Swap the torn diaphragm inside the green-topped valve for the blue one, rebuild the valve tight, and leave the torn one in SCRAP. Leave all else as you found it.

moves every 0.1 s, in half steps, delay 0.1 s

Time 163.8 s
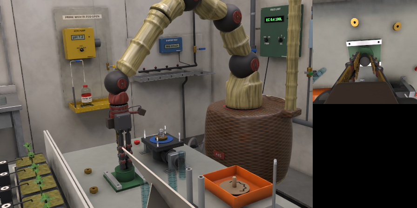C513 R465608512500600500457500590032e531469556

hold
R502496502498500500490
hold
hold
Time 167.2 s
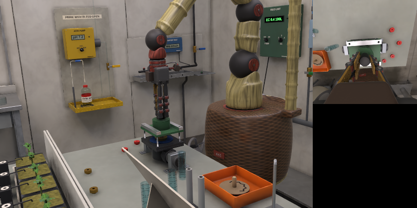C513 R500576554500600500457500590032e571438589

hold
hold
R500494502
R498496502
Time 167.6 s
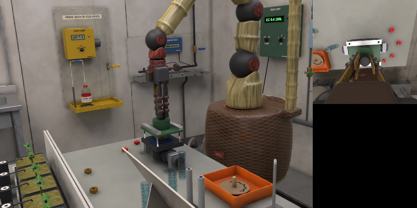C513 R500576554500600500457500590032e571439589

R498498502
R498504502
R500506502
R500508502
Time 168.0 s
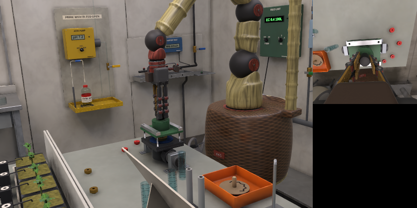C513 R499577554500600500457500590032e571439588

R502506502
R502508502
R500506502
R501506504
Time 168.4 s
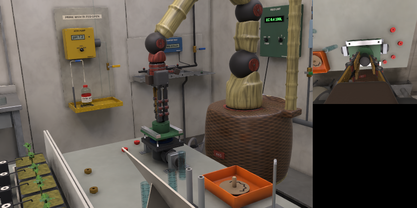C513 R499579554500600500457500590032e569440588

R500506502
R502508502
R502508502
R502506502
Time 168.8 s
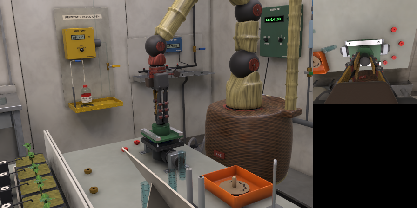C513 R499582554500600500457500590032e568440587

R500506502
R500506502
R502508502
R502506502
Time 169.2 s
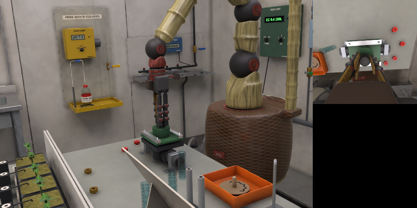C513 R499585554500600500457500590032e566441586

R502504502
R500500502
hold
hold
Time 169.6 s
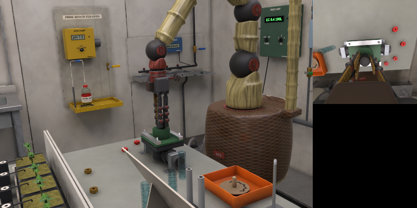C513 R499586554500600500457500590032e565442586

R500496502
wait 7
R500498502500500500518
hold
hold
hold
hold
hold
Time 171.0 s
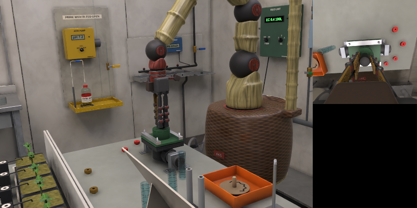C513 R499586554500600500457500590036e565442586

hold
hold
R502496502
hold
hold
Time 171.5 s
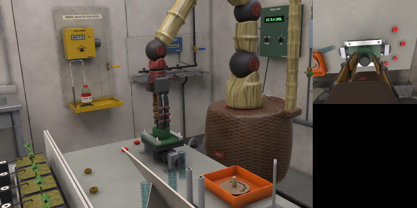C513 R499586554500600500457500590050e565442586

R502480502
R502464502
R500450502
R503450505500500500494
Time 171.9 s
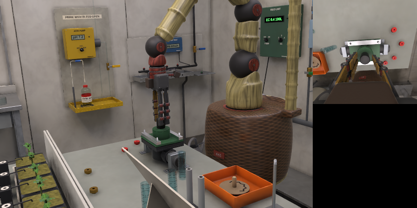C513 R500582553500600500457500590050e567441587

R503452516
R507460533500502500500
R513476565
R521490594500504498500
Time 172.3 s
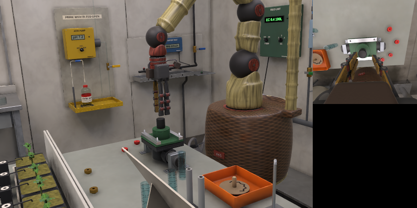C513 R500573558499600500457500590049e574438591

R526498619500504498500
R528500629500504500500
R528506627502504500500
R527518613504504499500
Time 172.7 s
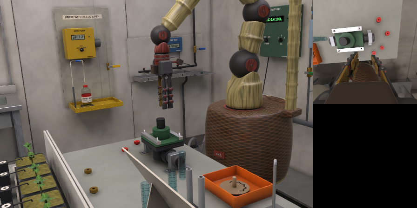C513 R506573581500600498460501591044e582436598

R519550582504504499500
R512584551502504502500
R507616523502504500500
R504628507502504500500
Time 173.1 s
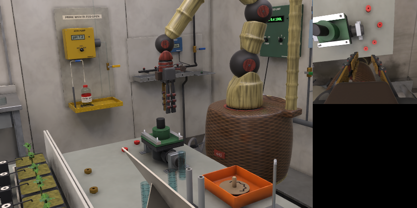C513 R509585596500600499462501593044e580437600

R502624502502504502500
R504608501
R504580501500502502500
R504552501
